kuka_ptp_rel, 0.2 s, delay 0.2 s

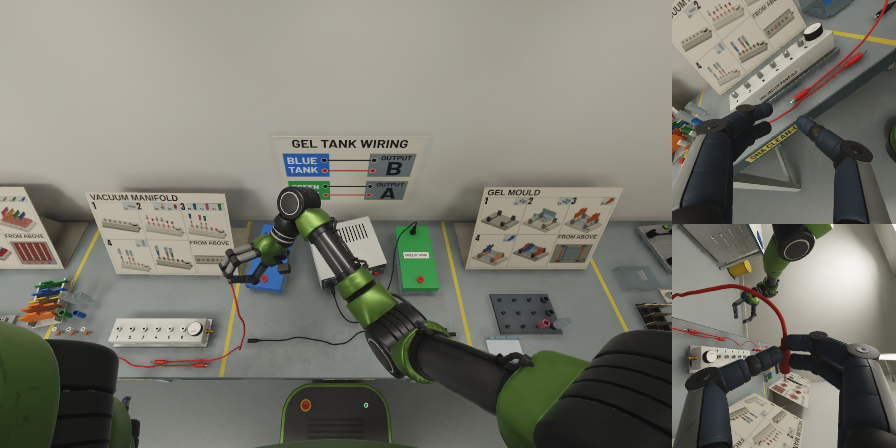R joints -36 22 82 46 -108 -74, 359 242 1193, -62 78 -11, 7 20 98, 3, tips 0 -10 127, 12 9 130, -12 11 131. L joints 104 18 48 17 -112 -81, 145 565 929, 90 -18 -41, -39 -75 -54, 26, tips 0 22 145, 12 -21 146, -12 -21 146. Torso joints 836. Base. Head 0 57. Camera 102 3 1828, 54 0 -84, 0 -100 0

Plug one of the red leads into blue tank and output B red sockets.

R: PTP_REL {A1 -2.97, A2 3.12, A3 -0.81, A4 -1.42, A5 2.60, A6 -4.42}
R: GRIP(0.0)
L: PTP_REL {A1 0.01, A2 -0.03, A3 0.05, A4 0.00, A5 -0.02, A6 0.00}
L: GRIP(26.5)
